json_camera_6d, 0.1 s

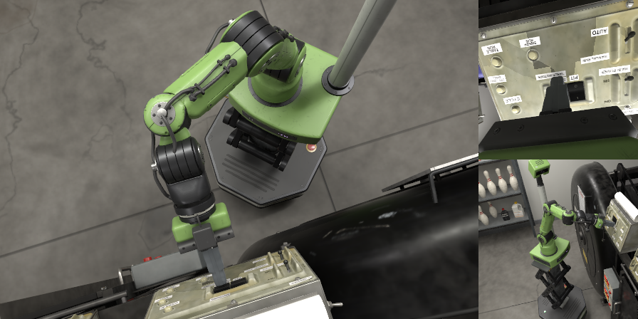R -36 205 779, 27 92 29, 95 -30 5, 0. Camera 2196, -1 -20 -98
{"arm": {"position": [-0.036, 0.205, 0.779], "rotation": [-0.133, -0.260, 0.956, 0.954, -0.297, 0.052], "gripper": 0.000}}

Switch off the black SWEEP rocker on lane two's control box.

{"arm": {"position": [-0.033, 0.211, 0.779], "rotation": [-0.134, -0.260, 0.956, 0.953, -0.299, 0.052], "gripper": 0.000}}
